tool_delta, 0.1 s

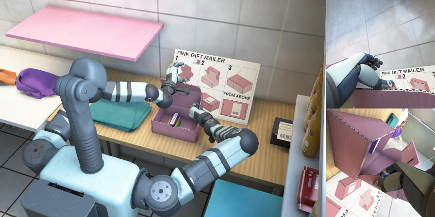R 141 985 1126, 35 31 88, -93 0 37, 0, tips 14 32 104, 18 42 105, 3 43 104, -11 43 102. L 68 825 1198, 60 39 70, 29 71 -64, 54, tips 14 -7 105, 18 -73 105, 4 -74 105, -10 -74 102. Base. Camera 1920, -2 65 76, 100 3 0

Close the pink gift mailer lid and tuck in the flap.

R498500501500500500500t503527487i498486492m500495497r501494497 L486525501490500501503t497504500i500500500m500500500r500500500 B500500500
